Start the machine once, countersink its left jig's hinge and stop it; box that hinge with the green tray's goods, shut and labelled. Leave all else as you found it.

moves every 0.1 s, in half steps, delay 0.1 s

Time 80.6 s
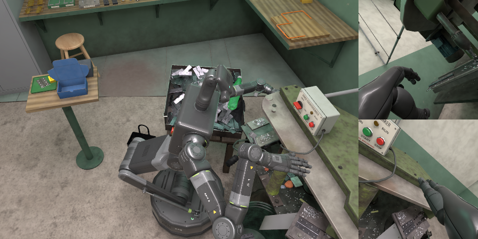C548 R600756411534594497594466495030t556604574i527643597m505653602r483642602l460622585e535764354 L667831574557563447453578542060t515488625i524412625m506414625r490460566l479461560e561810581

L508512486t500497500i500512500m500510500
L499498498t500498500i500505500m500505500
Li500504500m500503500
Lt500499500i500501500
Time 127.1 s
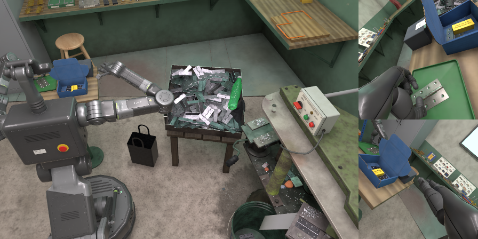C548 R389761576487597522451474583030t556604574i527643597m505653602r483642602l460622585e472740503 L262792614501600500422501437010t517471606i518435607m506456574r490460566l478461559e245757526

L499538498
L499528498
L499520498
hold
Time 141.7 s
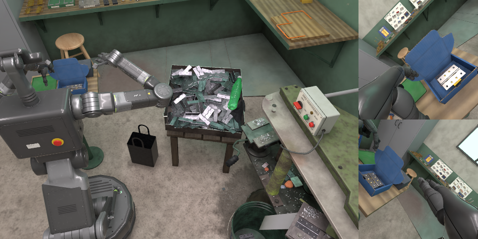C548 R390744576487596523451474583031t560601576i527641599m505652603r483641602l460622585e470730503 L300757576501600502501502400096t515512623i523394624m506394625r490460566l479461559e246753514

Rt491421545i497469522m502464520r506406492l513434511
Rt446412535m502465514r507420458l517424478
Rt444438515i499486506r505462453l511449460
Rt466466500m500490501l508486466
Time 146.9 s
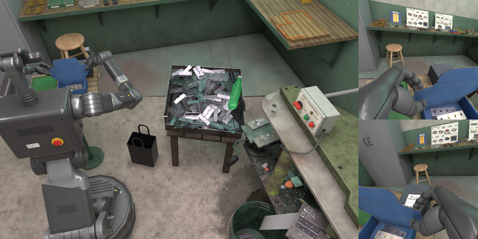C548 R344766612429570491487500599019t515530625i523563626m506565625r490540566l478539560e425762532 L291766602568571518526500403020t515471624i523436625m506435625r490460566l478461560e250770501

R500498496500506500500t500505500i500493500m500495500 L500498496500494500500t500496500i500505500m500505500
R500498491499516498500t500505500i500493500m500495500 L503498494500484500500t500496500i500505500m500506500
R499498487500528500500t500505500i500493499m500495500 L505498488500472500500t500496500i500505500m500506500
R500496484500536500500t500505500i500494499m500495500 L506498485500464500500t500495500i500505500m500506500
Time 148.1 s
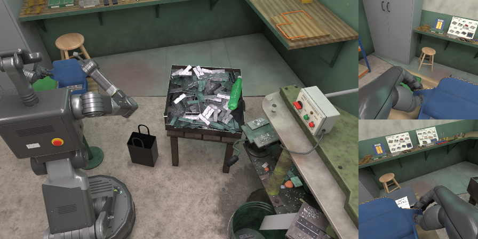C548 R344766607437570534548500588000t514541624i523551626m506556626r490540562l479539556e415773526 L293766597544571555578500437000t514460624i523449625m506445626r490460563l479461557e262779498

R487498484499532498500r500500497l500500498 L516498491500468500500r500500497e507488521
R486498487499524498500 L515498494500476500500i499505498r500500497l500500498e507486521
R487498489500518500500m499493497r500501497l500501498 L513498495500482500500r500500497l500500498e505488518
R487498489500514500500 L513498495498486501500e504490516
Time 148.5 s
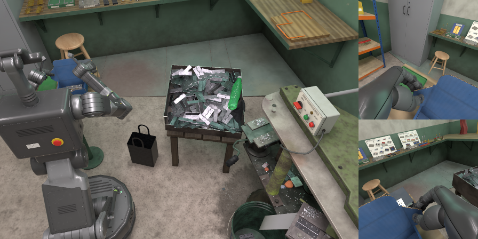C548 R343766606446570546564500577000t515541624i524552626m507554625r490540559l479539554e408775527 L295766596533571563589500453000t515460624i523448625m506447625r490460560l479461554e263777501

R487498489500512500500 L513498495498488501500i498506498m500506497r500499498l500499498e504490516
Rt503511496i497491496m499494497r499501499l500501498 L510498497e501492511
hold
Li499508497m500505498r499499499l500499499
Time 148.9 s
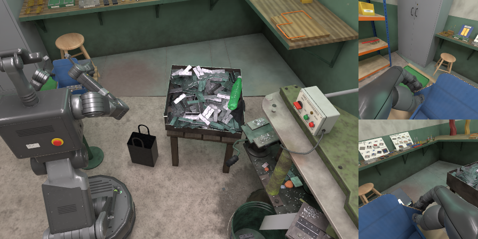C548 R342766605449570550570500572000t515541624i524552626m506553625r490541557l478541552e405776527 L296766596528571565592500460000t515460624i523447625m506448625r491459557l479460552e263775503

Rm500496498r500501499l500501500 L504498500500502500500
hold
Lr500498499l500499499
Rt502510496m499496498r500501499 Lt501491497i498507497m500504498r500499499
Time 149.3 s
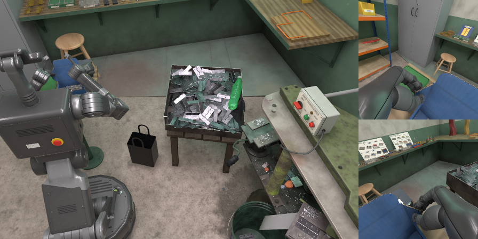C548 R342766605449570550570500572000t515541624i524553626m507553625r490542556l478542551e405776527 L296766596528571565592500460000t515460624i524447625m506448625r490457556l478458551e263775503

R493498492t501505498i499496498m500498499 L507498496t500496499i499503499m500502499
R490498485t500499500i500501500m500501500r500499500 L513500491t500501500i500499500m500499500r500501501l500501501
R487498480i500501500 L518500488r500501501
R487498480t500498500i500501500m500502500 L519500485t500502500i500499500m500498500
R487498484t500498500i500501499m500502500 L517498489t500502500i500499500m500498500
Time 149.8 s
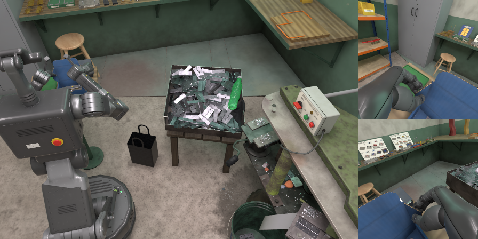C548 R341766602449570550570500572001t515539624i525556626m507555625r490542556l478542551e404776526 L298766594528571565592500460002t515462624i524444626m506446625r490458557l478459551e265776503

R486498487t500496500i499501499m500504500 L517500493t500504500i500499499m500496500
R485498490t500493500i500508499m500507500r500499502l501498503 L514500497t500507500i500494499m500492500r500501502l500500502
R485500490i499506498r500499506l500499503 L514500497i499495498m500493500r500501506l501501503
Rt500496500i499504498r500499505l500499503 L511498496i499497498m500495500
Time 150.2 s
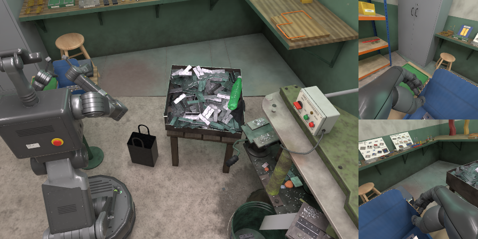C548 R339766600449570550570500572014t515534624i524564626m507561625r490541558l478541553e402777526 L300766593528571565592500460014t515467624i524436626m506440625r490459558l478459553e266776503

R494498494 Li499500499l501502503
Ri499498500r500500502l501498503 Lr500500502l501502503
Rr500500502l501498503 L502498499i500503500r500500502
Ri500496500m500501500r500500502l501499503 Li500504500r500500502l500500502
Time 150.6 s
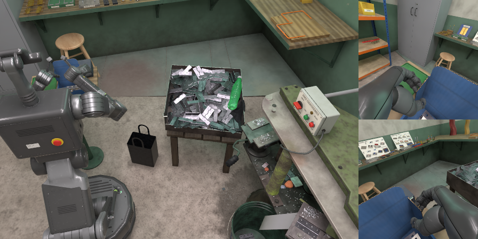C548 R338766600449570549569500572019t515531624i523568625m507563625r490540563l478539556e402777526 L301766593528571564592500460020t515469624i523433625m506437625r490460563l479462557e267776503

Ri500495500r500500502 Li500505500r500500502
Ri500494499r500500502 Li500505499
Ri500494499r500500502l500500501 Li500505499r500500501l500499501
Rm500499500 Li500505499
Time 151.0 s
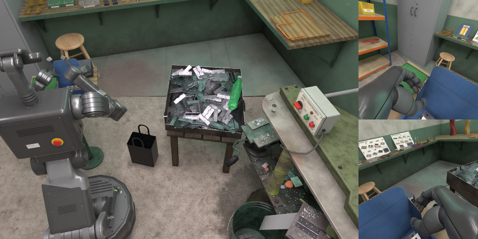C548 R338766600449570549569500572018t515531624i524565625m507564625r490540566l479539559e402777526 L301766593528571564591500460019t515470624i524435625m506437625r490460566l478461558e267776503

Ri500495499 Li500505499l500500501
hold
Li499505499
hold
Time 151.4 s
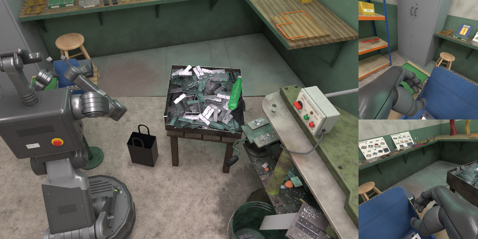C548 R338766600449570549569500572017t515531624i524563625m507563625r490540566l479539559e402777526 L301766593528571564592500460018t515470624i524436625m506437625r490460566l478461559e267776503

R502496499500498500500t500495500i500501500m500505500 L497496499500502500500t500505500i500500499m500495500
R515492506500494500500t500489500i500508500m500511500 L483494498500506500500t500507500i500496500m500493500
R527488512500490500500i500510500 L470490499500510500500i500495500
R536486515500488500500i499509500 L461486496500512500500i500496500
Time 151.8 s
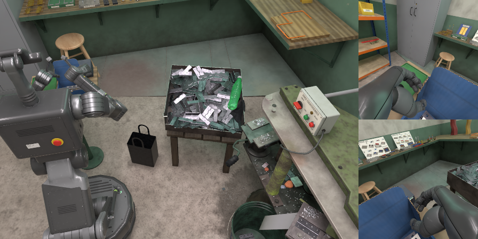C548 R339766601447570548568500574031t515524624i524568625m507571625r490540566l479539559e405776526 L300766593530571564591500458027t515475624i524433625m506431625r490460566l478461559e264776502

R538482507500488500500i500504500 L461480492500512500500
R539470492 L467468477e461490492
R534456479501496497500i500499500 L472458465501506502500
R526450477502498492500i500499500e520478519 L474456466500510504500
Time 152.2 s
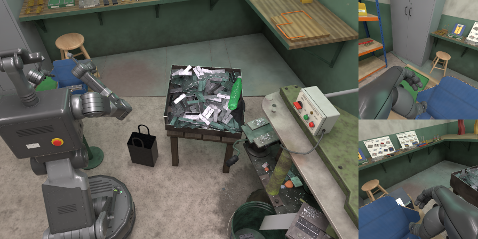C548 R346762601445570544563500578039t515520624i524574625m507574625r490540566l479539559e411775526 L293762591534571562588500452031t515476624i524431625m506430625r490460566l478461559e257775500

R513450482505494479500 L474466478497520511500
R498454492508490464500 L476474493496536518500
R486458499510486451500 L478482501496548525500
R479460503510486444500 L479486503495552528500
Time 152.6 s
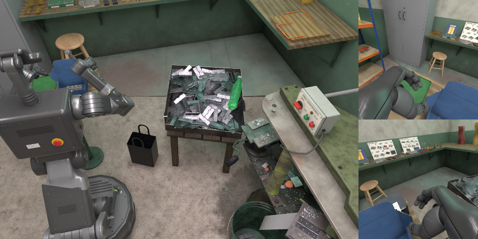C548 R348753598455577544558487581039t515520624i524573625m507574625r490540566l479539559e412768533 L288756587537575554578507437031t515476624i524431625m506430625r490460566l478461559e247771499

R476460502512484443500 L479486503495552528500
R473462501512484443500 L480486504494552526500
R473464501510484444500e478440544 L482486505494554526500
R471468502510486444500 L482486508496554525500
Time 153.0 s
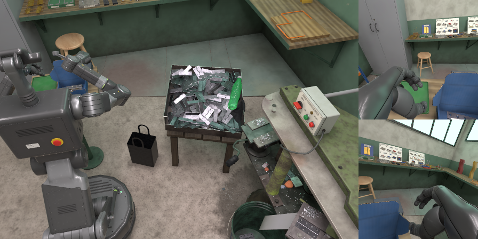C548 R344746599482586547539462584039t515520624i524573625m507574625r490540566l479539559e407757543 L284754588539584538549516414031t515476624i524431625m506430625r490460566l478461559e236763497

R467472502510482449500 L481486506497554527500
R454474500507474459500 L481488506495554528500
R441476501503462473500 L482488505495554528500
R423484501497452486500 L485488506495554528500
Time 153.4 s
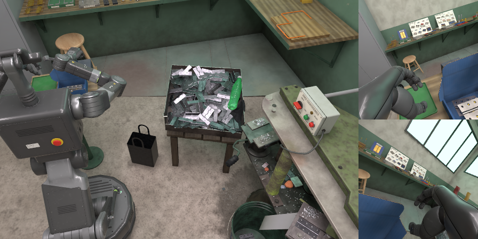C548 R338741600503586551513449585039t515520624i524573625m507574625r490540566l479539559e403748548 L280752589533592522512519402031t515476624i524431625m506430625r490460566l478461559e230754499

R417500502493450495500e485488506 L485488506495554528500
R429514507492462502500 L485486506497554527500
R452530513495478503500 L485488506495554528500
R475542516 L487488505495554528500
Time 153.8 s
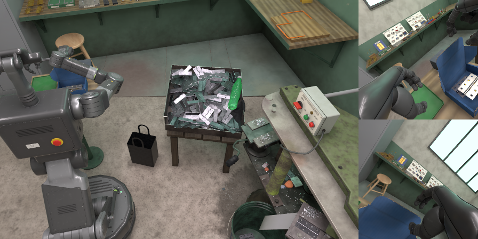C548 R323742602493588547486453587039t515520624i524573625m507574625r490540566l479539559e400747548 L276751590521597509473514405031t515476624i524431625m506430625r490460566l478461559e229746503

R491544516 L487488505495552528500
R500526512501498502500 L486488503497552527500
R502510504 L488488502496548525500
L494492501497530515500
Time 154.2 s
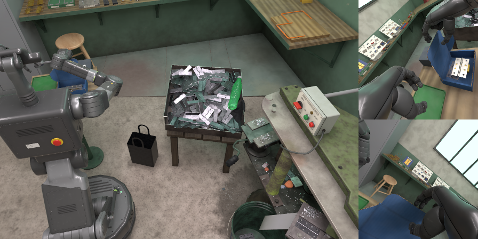C548 R320749605492588546484453587039t515520624i524573625m507574625r490540566l479539559e400750547 L273749591504600501440504420031t515476624i524431625m506430625r490460566l478461559e231738510

R503498496
hold
hold
hold
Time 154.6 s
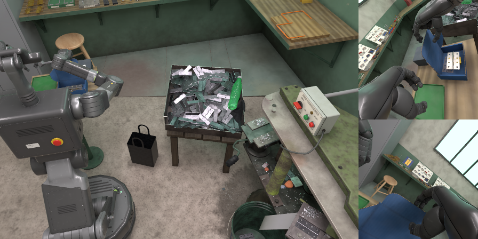C548 R320749604491588546484453587039t515520624i524573625m507574625r490540566l479539559e400750547 L272749591500600500433500425031t515476624i524431625m506430625r490460566l478461559e232737511

hold
hold
R504498498 L504498500
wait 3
Rt500503500i500497500m500497500
R502498499t500504500i500496500m500496500
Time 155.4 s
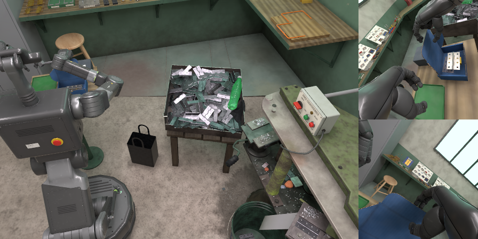C548 R320749604491588546484453587037t515521624i524573625m507573625r490540566l479539559e400750547 L272749591500600500433500425031t515476624i524431625m506430625r490460566l478461559e232737511

Rt500504500i500496500m500496500
R503498501503500501500t500504500i500496500m500496500
Ri500496500m500496500
Rt500503500i500496500m500496500
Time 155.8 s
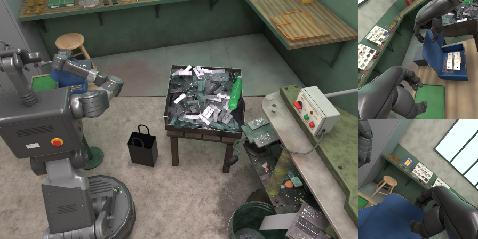C548 R320749605491588547484452586026t515526624i524566625m507567625r490540566l479539559e401751547 L272749591500600500433500425031t515476624i524431625m506430625r490460566l478461559e232737511

R502498499t500503500i500496500m500496500
R502498499503498501500t500503500i500495500m500496500
R503500494513498502500t500504500i500495500m500496500
R506502485523500505500t500504500i500495500m500496500
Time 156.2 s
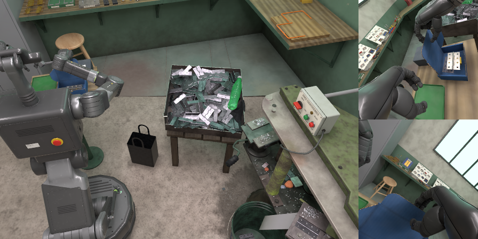C548 R320749605490585551484448584016t515530624i524561625m507562625r490540566l479539559e401751546 L272749591500600500433500425031t515476624i524431625m506430625r490460566l478461559e232737511

R506506481532500508500t500504500i500495500m500496500e525526484
R505506479536500508500t500504500i500495500m500496500e528528480
R505510479538500507500t500504500i500495500m500496500e527530478
R507510480539500508500t500504500i500494500m500495500
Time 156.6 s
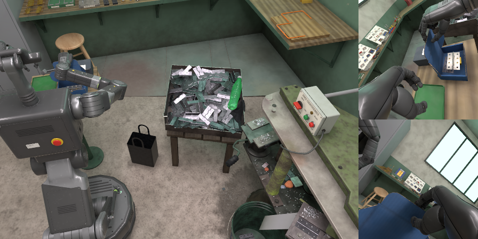C548 R321750602487572568487431571008t515534624i524556626m507557625r490540566l479539559e406757543 L272749591500600500433500425031t515476624i524431625m506430625r490460566l478461559e232737511

R506512483539500508500t500499500i500499499m500495500
R505516484539500508500i499500499m500495500
R504518486538500507500t500503499i499495499m499500500
R504518486536500508500t500509498i499493499m499499499r500500498l500501499e512524480
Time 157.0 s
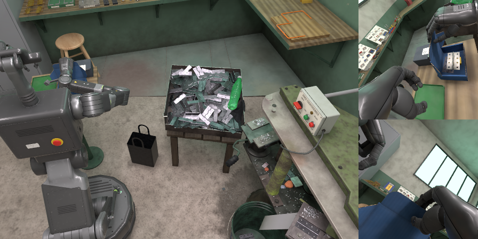C548 R321752599483549585491413548006t515534624i524556627m506553625r490540566l479539559e410763537 L272749591500600500433500425031t515476624i524431625m506430625r490460566l478461559e232737511

R504518491533500507500t501514496i498489497m499497497r500500497l501500497
R503518494531500506500r500500497l501501497
R504516495528500505500t502512496m500496498r500500497
R504514495523500505500t501510497r500500497l500500498
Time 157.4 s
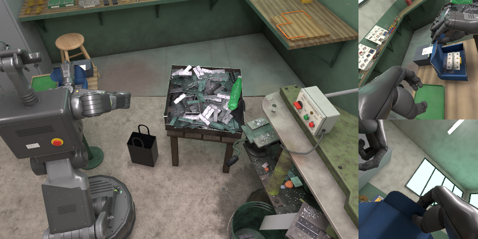C548 R322754598482533593494405532000t515539623i524552625m506552624r490540563l479540556e411767534 L272749591500600500433500425031t515476624i524431625m506430625r490460566l478461559e232737511

R503512496515500503500r500500497l500500498
Rm500495498r500500497l500500498
hold
Rt501508497r500501497l500501498
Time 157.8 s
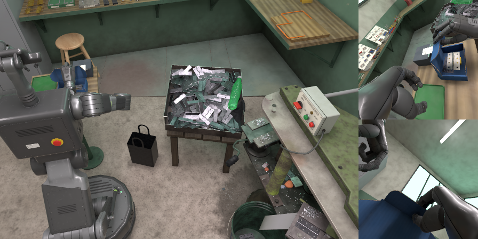C548 R322755597481526595495403525000t515540623i524552626m506553624r490540559l479540554e411768533 L272749591500600500433500425031t515476624i524431625m506430625r490460566l478461559e232737511

hold
R503508501t501504499i499497499m500497499r500500499
R504514495t500500501i500499500m500499500r500499502l500499501
R504522491t500499500i500501500m500501500
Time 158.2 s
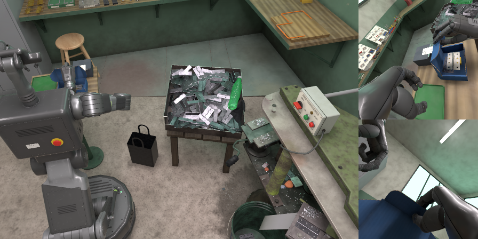C548 R322756597481526595495403525000t515540624i524554626m507554625r490540559l478540553e411768533 L272749591500600500433500425031t515476624i524431625m506430625r490460566l478461559e232737511

R504524491t500497500i500501499m500501499
R503524494t500497500i499501499m500501499
R504522498t500496500i499500499m499500499
R503522501t500493500i499505498m499503498r500500502l501500502 L502498499
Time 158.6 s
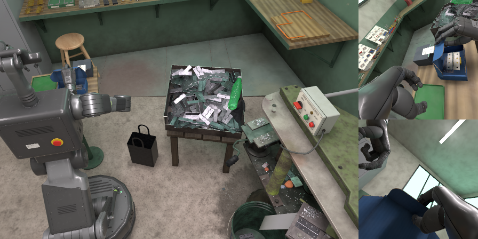C548 R322758595481525595495403524010t515537623i525561627m507561627r490540559l478539553e411770531 L272749591500600500433500425031t515476624i524431625m506430625r490460566l478461559e232737511

R502520504t500495501i499504498m499503498r500501504l501500504
R502518504i499501498r500500505
Rt500498501i499497498m500497498r499501506l500500504
Ri499494498m500494497r499500505l500500502
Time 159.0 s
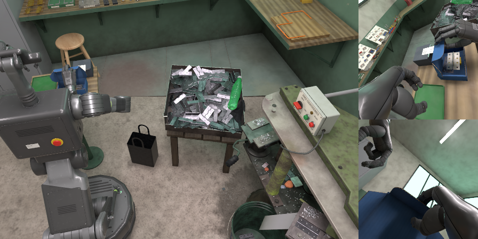C548 R322760595482525595495403524024t515531624i524570626m506570627r490540564l479539558e411770531 L272749591500600500433500425031t515476624i524431625m506430625r490460566l478461559e232737511

Ri499492498m500491497r500501505l500500502
Ri499490498m499490497
Ri499489498m499489496
Ri499488498m500488496
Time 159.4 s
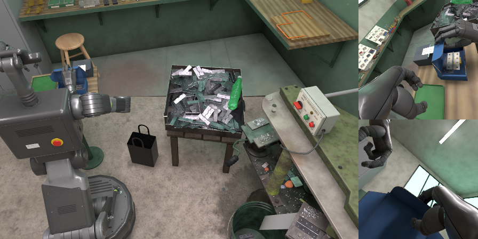C548 R322760595482525595495403524024t515530625i524569626m506570626r490540567l479539560e411770531 L272749591500600500433500425031t515476624i524431625m506430625r490460566l478461559e232737511

R504504503t500494500i499494498m500494496 L505498502t500504500i500496500m500496500
R507486492493500499500t500488500i499501498m500500496e508492507 L518498508501500502500t500510500i500490500m500491500
R511468483487498498500t500484500i499508498m500507497r500500501e516486509 L533500514503500501500i500490500m500491500
R519454480479494495500i499510499m500509498 L541500516t500506500
